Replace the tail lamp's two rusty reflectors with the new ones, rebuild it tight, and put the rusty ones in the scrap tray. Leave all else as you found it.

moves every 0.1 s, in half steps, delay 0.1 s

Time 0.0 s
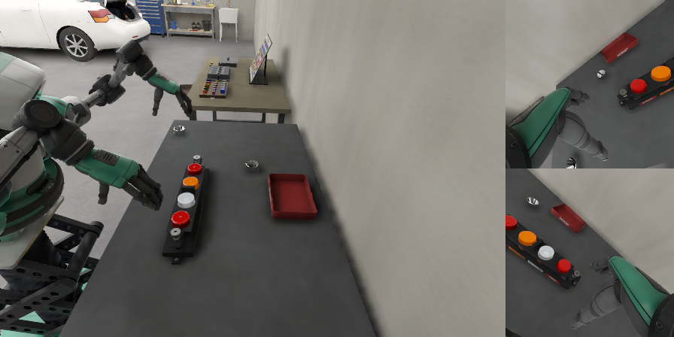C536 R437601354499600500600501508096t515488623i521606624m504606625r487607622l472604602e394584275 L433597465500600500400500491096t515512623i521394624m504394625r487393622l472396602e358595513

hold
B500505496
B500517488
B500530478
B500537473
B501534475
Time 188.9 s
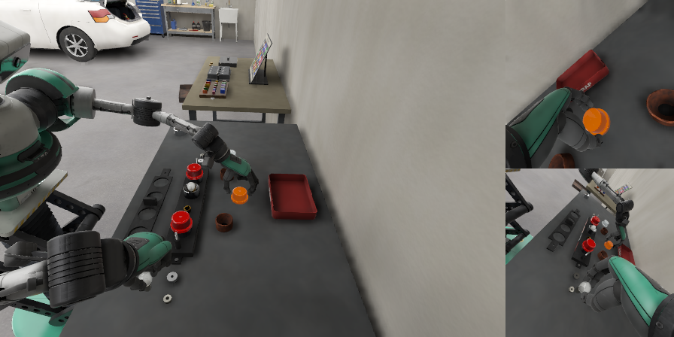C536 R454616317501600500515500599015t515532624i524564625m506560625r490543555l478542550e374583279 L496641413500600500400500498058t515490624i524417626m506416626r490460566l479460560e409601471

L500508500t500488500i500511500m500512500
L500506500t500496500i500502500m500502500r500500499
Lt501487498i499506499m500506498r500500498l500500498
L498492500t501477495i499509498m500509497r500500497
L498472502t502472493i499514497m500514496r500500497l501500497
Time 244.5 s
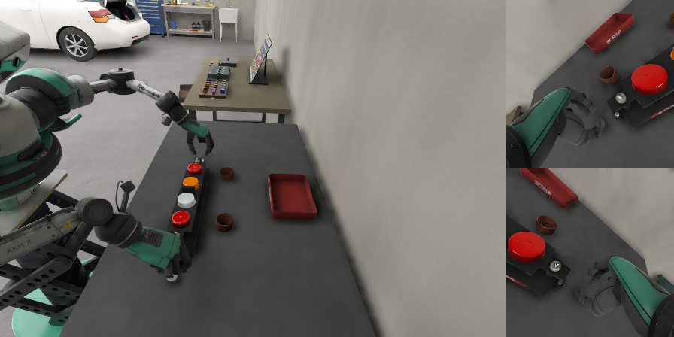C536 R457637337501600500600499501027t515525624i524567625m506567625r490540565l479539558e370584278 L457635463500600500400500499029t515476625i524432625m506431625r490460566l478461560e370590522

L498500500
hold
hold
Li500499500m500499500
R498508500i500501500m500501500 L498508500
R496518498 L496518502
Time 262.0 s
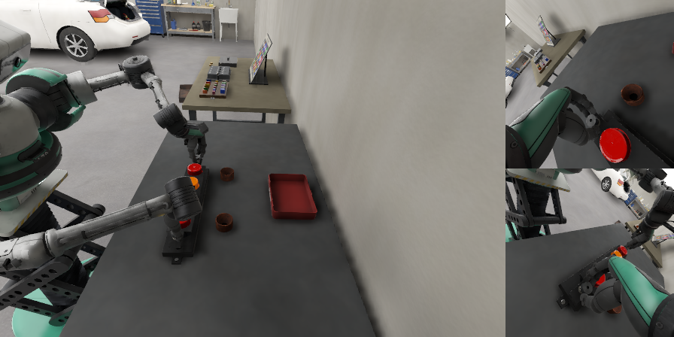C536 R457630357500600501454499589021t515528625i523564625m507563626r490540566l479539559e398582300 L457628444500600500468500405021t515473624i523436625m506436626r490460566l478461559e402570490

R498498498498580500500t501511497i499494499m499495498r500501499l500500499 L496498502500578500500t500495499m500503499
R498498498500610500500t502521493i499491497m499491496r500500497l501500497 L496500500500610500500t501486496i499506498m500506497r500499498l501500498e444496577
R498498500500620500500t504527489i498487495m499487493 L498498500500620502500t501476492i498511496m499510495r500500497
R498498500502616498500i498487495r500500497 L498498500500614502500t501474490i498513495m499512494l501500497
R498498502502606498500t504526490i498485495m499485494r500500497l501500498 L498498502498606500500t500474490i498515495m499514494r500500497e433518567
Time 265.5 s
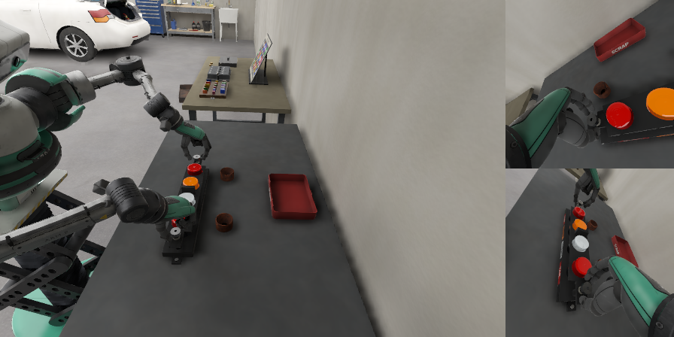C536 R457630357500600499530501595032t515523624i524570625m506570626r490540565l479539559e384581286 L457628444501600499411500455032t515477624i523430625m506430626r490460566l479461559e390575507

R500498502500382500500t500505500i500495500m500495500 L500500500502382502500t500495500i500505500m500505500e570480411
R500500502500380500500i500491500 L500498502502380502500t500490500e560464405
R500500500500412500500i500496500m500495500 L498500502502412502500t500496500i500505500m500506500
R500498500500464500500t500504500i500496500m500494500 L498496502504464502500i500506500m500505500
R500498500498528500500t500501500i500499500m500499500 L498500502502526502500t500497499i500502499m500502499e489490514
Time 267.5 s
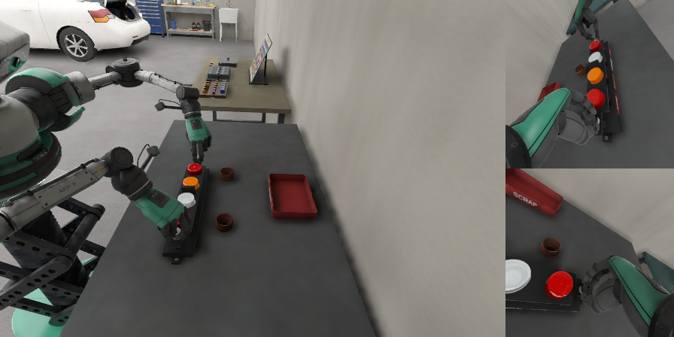C536 R457630357501600501587500451016t515531623i524562625m506562624r490541557l478541551e393576294 L456628444500600501475499597015t517468624i524439624m506437625r490459557l478459551e384580513

R502498500500620502500e568472593 L504498500498620502500t497476491r499499499
R502498500500620502500r500502499e556456597 L504500498498620502500
R502498500498588502500e535452576 L504498498498588502500
R502496500498544502500 L502498498498542500500
R500496500500512502500 L502498496500512500500
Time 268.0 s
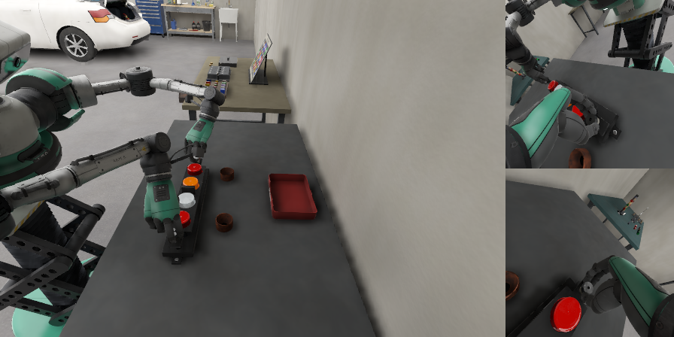C536 R457630357501600500525499403016t514531623i524562625m506562625r490543556l478542551e404568313 L456628445500600500552500586015t517468624i524439624m506437625r490458556l478458551e398582499

hold
hold
Rt504516495i498491497m500494497
hold
R502496498
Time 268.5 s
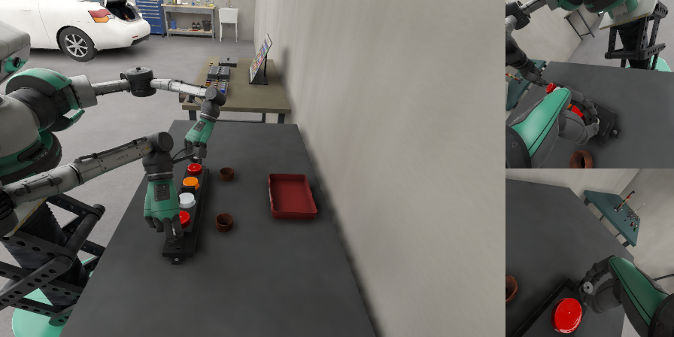C536 R457630357501600500525500403017t515531624i524562625m506562625r490543556l478542551e404568313 L456628444500600500553500585015t516468624i524439624m506437625r490458556l478458551e399582499

hold
hold
R502496498500494500500t502512497i499494498m500496498 L502498496500494500500t498484495i498507498m500509497r500499500
R502496498500480500500t501503500i500498500m500499500e490480492 L502498496500480500500t499496499i500502499m500502499r500499500
R502496498500444500500t500499500i500501500m500501500e474470467 L502498496500442500500t500501500i500499500m500499500r500501500
R500498498500406500500i500502500m500502500 L502500498500406498500t500501500i500498500m500499500r500501500
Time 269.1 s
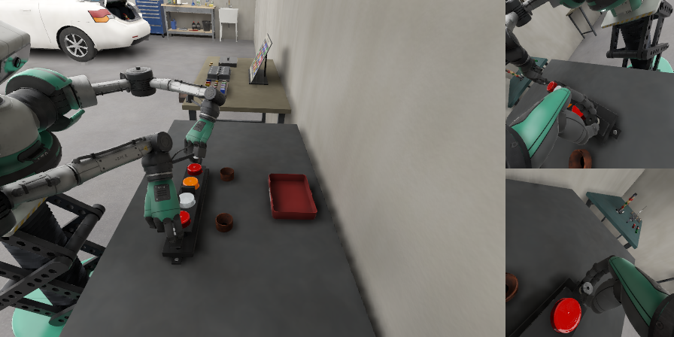C536 R457630357500600500534500406019t515529624i523562625m506562625r490543556l478542551e402565310 L456628444500600501544499590017t516470624i524439624m506436625r490457556l478458551e396582502

R498498498500386500500t500499499i500503500m500502500 L502498498498384498500t500501500i500498500m500498500
R496502498498382500500t500499499i500504500m500503500 L500500500498382498500t500502500i500499500m500498500
R500500498500386500500t499496500i500505500m500505500r500499502l500499501 L500498498498388500500t500506500i500495500m500495500r500500502l500501501
R500500500500394500500i500504500m500505500r500497503l501498505 L500498498498396500500i499493501m500496500l500501504
R498500500500400500500i500503500r500498506l500498503e439524443 L498498498498400500500t499504500r500501506l500501503e473492517
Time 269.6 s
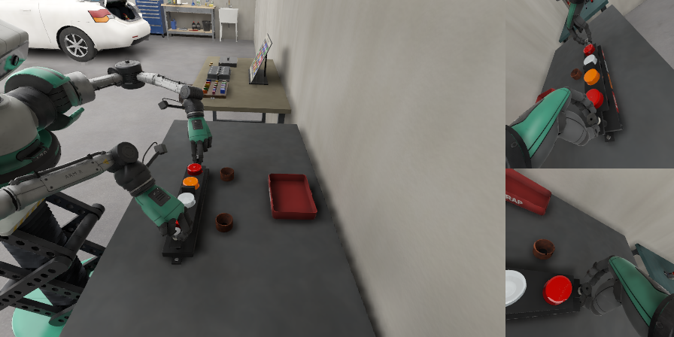C536 R457629357500600500596500474028t515525624i523568625m506567625r490542557l478542551e386569290 L457629444500600501452499588027t516474624i525433624m506432625r490459557l478459552e380579516

R498500500500402500500r500499504l501498506 L498498500500402498500t499501500i499498501r500501504l501501505e484480509
R498500500500402500500 L500498500500404498500l501501504
R500500500502404500500r500500502l501499504e473516479 L502496500500406498500i500501500r500500502l501501504e517488487
R500498498502408500500r500500502 L502498498500406500500r500500502
R500500500502408500500r500500502 L500500500500406500500r500500502
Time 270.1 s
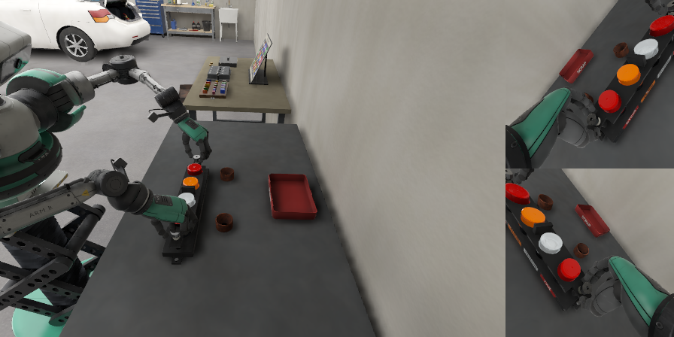C536 R457629357500600499584500555032t515523624i523570625m506569625r490540563l479539558e378573283 L457628444500600500403500523032t515477624i524430626m506430625r490460563l479461558e380576516

R500502500502406500500r500500502l500500501e524540509 L500502500500404500500r500500502l500500501
R502502500500402500500r500500502 L502500500502402502500r500500502
R502502500500394500500r500500502 L502500500502394502500r500500502e572476425
R500498502500386500500t500502500i500498500m500499500 L502500500502386502500t500498500i500503500m500503500
R498498502500380500500t500508500i500493500m500496500 L500500502502380500500t500495500i500505500m500505500e568482407
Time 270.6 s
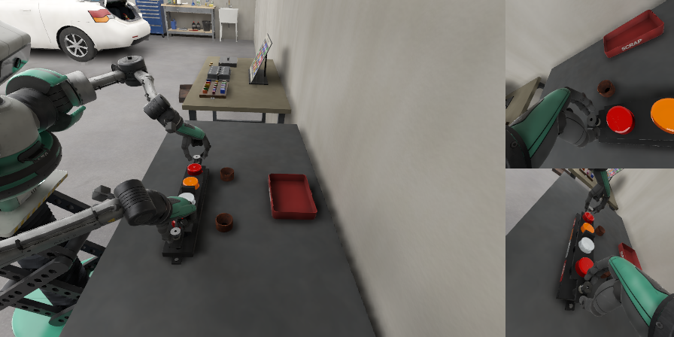C536 R457630357500600500513500599032t515523624i523570625m506569625r490540566l479539560e389580290 L457628444501600499419500441031t515477624i524430625m506430625r490460566l478461560e395572501

R498500502500388500500t500507500i500496500 L498502502502388502500i500505500e554470410
R502500502500432500500t500504500i500496500m500496500 L498498502502432502500t500496500i500505500m500505500e529464439
R500500500498488500500t500499500i500496500m500496500 L500496500502486502500t500496500i500505500m500505500
R498498498498550500500i500498500 L496498500500548502500t501494499i499503499m500502499r500500499e479484529
R496500498498594500500i500499500m500499501 L496500502500592502500t501485496i499506498m500506497r500500497l501500498
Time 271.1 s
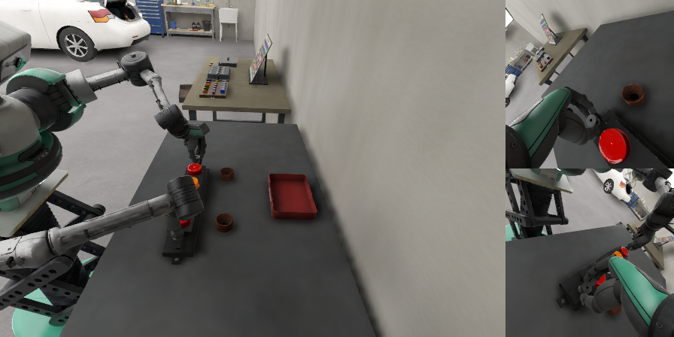C536 R457630357500600500459500591021t515528624i524564626m506564625r490540566l479539560e396581297 L457628444500600500462500407020t515472625i524438626m506437626r490460566l478461560e400566492

R498500498500616500500t501509498i499496499m500498499r500500499l500501499e423490426 L496500500500616500500t502475491i498510496m499510495
R500498500502620498500t502520494i499491497m500493497r500500497l501500498 L498498500500620500500t501475490i498512495m499510495r500500497l501499497
R500498500502612498500t503528490i498486495m500488494l501500497 L498498502500612500500t501474490i498514495m499512495r500500497
R500498500502604498500t503525490r500500497l501500497 L500498502500602500500m500512495l501500498
R502498500502596498500t503525490i497486495m499488495r500500497e473476485 L500498502498596500500t500476491i498515495r500500497l500500498
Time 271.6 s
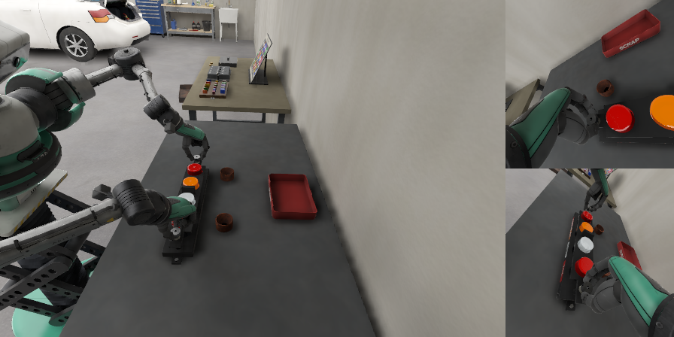C536 R457630357500600499551501586016t515532624i524563625m506563624r490540563l479539557e380578283 L456629444500600500403500477016t517468624i524438625m505438624r490460562l479460556e385570511

R502496502502594498500m499488495r500500497l500500498 L500498500498594500500l500500498
R502498500502594500500r500500497l500500498 L500498500498594500500
R502498500500594500500l500501498e519498513 L502498500498594500500r500499497l500499498e477514517
R502498500500594500500t504526490m500490496r500501497l500501498 L502498502498592500500
R502498500500594498500 L502498502498592500500
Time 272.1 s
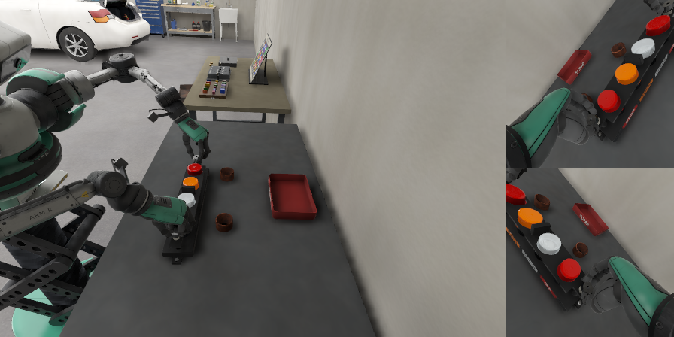C536 R457630357500600500598500522016t514532624i523562625m505562624r490540559l479540554e381575285 L456629444500600501417499555016t516469624i524438625m506438624r490459558l478460553e377575517

R502498498500596498500l500501498 L502500500498596500500r500499498l500499498e527536487
R504498498500600500500r499501498 L502500500498600500500
R504498498500608502500e571476575 L502500500498608502500
R504498498500616502500e572472589 L502498500500616502500t500475490r499498499
R502498498498620502500r500502499l500501499e566472595 L502500500500620502500
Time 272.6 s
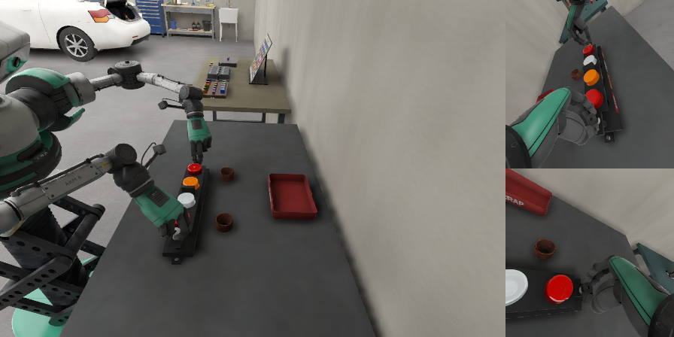C536 R457630357501600501580500439016t515531624i523562625m505562624r490542556l478541552e396571300 L456629444500600501488499599016t516469624i524438625m506438624r490458556l478458551e388582510

R502498498498616502500t503522493i499490497m500492497r500501500e552464595 L500498498498616502500t500480493i498511496m500510496r500499500
R500498498498574502500t501509498i500496499m500497499e529466565 L500498498498574502500t500492498i499504499m500504499r500501500
R500496498498520502500t501500500i500501500m500501500r500499500l500499501 L500498498500518502500t500501500i500499500m500499500
R500498498500456502500t502499500i499502500r500499500 L500500500500456500500t500501500i500499500r500501500
R500498498500410502500t502499500i499503500m500502500 L500498500500410500500t500501500i500498500m500498500
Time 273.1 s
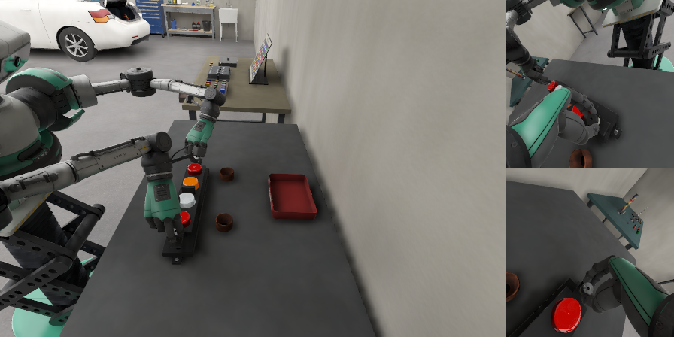C536 R457630357501600500533500406019t513529624i524563625m505563625r490542556l478541551e402565310 L457628444500600500545500589019t516471624i524437625m506437625r490458556l478458551e396582502

R498500498498386500500t501499500i500503500m500502500 L498498500500386500500t500502500i500498500m500498500
R496500498498382500500t500496499i500506500m500505500r500500501l501500501e434504415 L498498500500380500500t500505500i500496500m500495500r500500501l500500501e425484567
R496500498498388500500t500496499m500505500r500499504l500500503 L498498498500386498500t500505500i500495500m500495500r500501502l500502504
R498498498500394500500m501504500l501499503 L498498498498394498500r500501506l500501503
R500500500500400500500t500499500r500499507l500499502e439524443 L498498498498402498500r500501504l501502505
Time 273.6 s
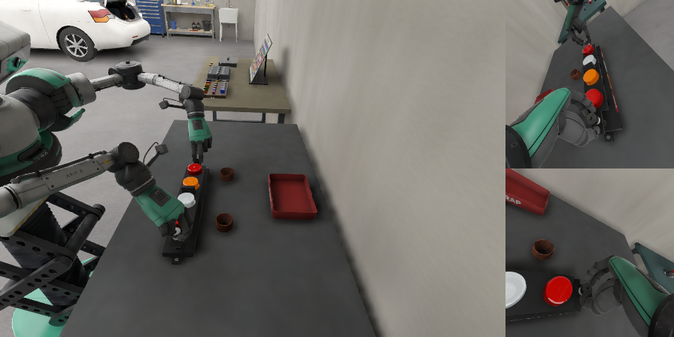C536 R457630357500600500596500472030t515524624i523569625m505569625r490541559l478541553e386568290 L457629444500600501453499588029t515476624i524431625m506431625r490459557l478460553e380580516

R500500500500402500500l501498503 L500500498498404500500m501499500r500499505l501500503
R500500500500404500500r500500504l501499503 L500498498500404500500r500500505l500500503
R498502498500406500500i501501500r500500502l501499503 L500500500500406500500l500500502
R500500498500408500500 L502498500500408500500r500501503
R502500498500410500500r500500501l500500502 L502500500500410500500l501500501
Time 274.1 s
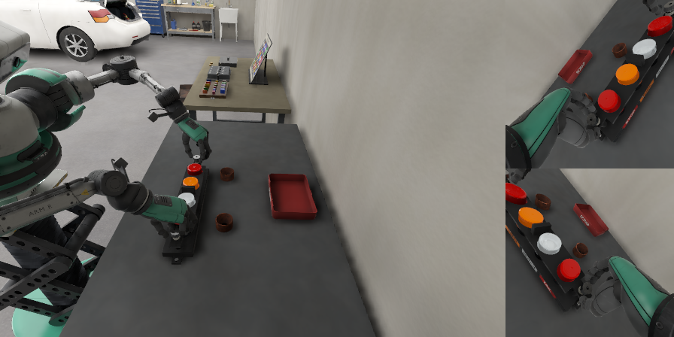C536 R457630357501600499585500553031t515523624i524570625m506570625r490540565l479539558e378573283 L456628444500600500403500525032t515477624i524430625m507430625r490459565l478460558e380576516

R502500500502410502500 L502500500502408500500l501500501
R500500502502408502500e533536518 L500500500502408500500
R500500502500400500500 L500500500502400500500
R500500500500390500500 L500500500502388502500i500501500l500501501e572484421
R500500500500382500500t500505500i500495500m500496500 L500502500502382502500t500494500i500505500m500504500e570482411
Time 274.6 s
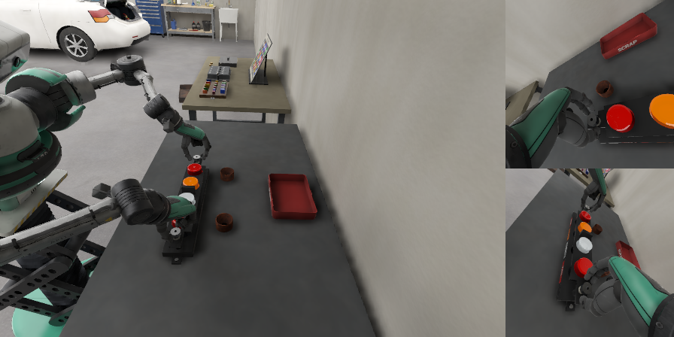C536 R457630357501600500519500598032t515523624i524570625m506570625r490540566l479539559e387580289 L457628444501600499416500446032t515477624i524430625m507430625r490460566l479460559e394573503

R500500500500380500500t500509500i500491500 L500500500502380502500t500491500e560470405
R500498502500416500500i500494500m500496500 L500498500502416502500t500496500i499505500m500504500
R500498502498470500500t500503500i500496500m500496500 L498496500502470502500t500501500i499505500m500504500
R498500500498534500500t500497500i499501500m500496500 L496500502502534502500t500502500i500504500m500504500e487490517
R498498500498584500500t499500500i499499500m500498500 L498498502500582502500m500504500
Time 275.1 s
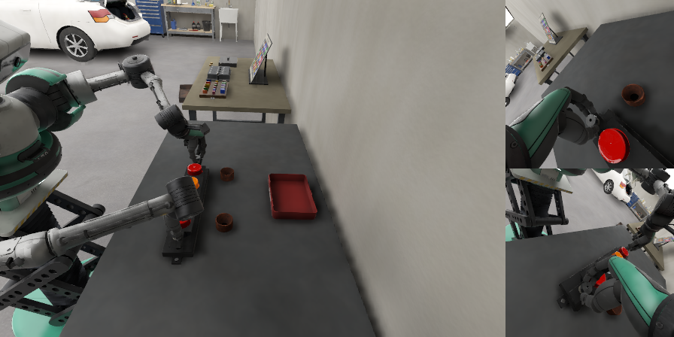C536 R457630357500600501457500590020t515529624i524564625m506564625r490540566l479539559e396581298 L457629444500600500465500406022t515473624i523437626m507435625r490460566l479461560e401569492

R498498498500612500500t501512497i499495499m500497499r500500499l500501499 L498498500500610500500t500491498i500503499m500502499r500500499l500500499
R498498498500620500500t502523493i498489497m499492496r500500497l501500497 L496498500498618500500t502480494i498508497m499506497r500500497l500500498e432510587
R498498500502614498500t504528489i498486495m499488494e434482449 L496500500500614500500t503471490i498512495m499510495l501500497
R500498502502606498500t504525490i498486495r500500497l501501497 L498498500500606500500i498513495m499511495r500500497
R500498502502598498500t505525490i498485495m500488495r500500497l501501497 L500498502498598500500t501475491i498515495m500512495r500500497l501499497
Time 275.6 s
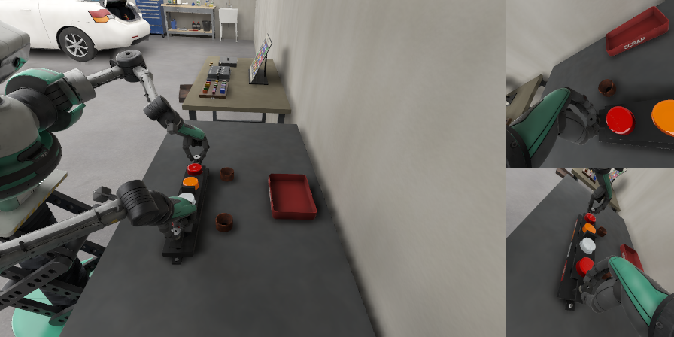C536 R457630357500600500547500588016t514532624i524563625m506563624r490540563l479539557e380579284 L456629444500600501404500472016t516469624i524438625m506438624r490460564l479461557e386571510

R502498502502594498500 L500498502498594500500r500500497
R502498502500592498500r500500497l500500498 L500498500498592500500r500500497l500500498e461514530
R502498500500592500500t505526490l500500498 L500498500498592500500r500500497l500500498
R502498500500594500500r500501497l500500498 L502498500498592500500
R502498500500594500500 L502500500498592500500r500499497l500499498
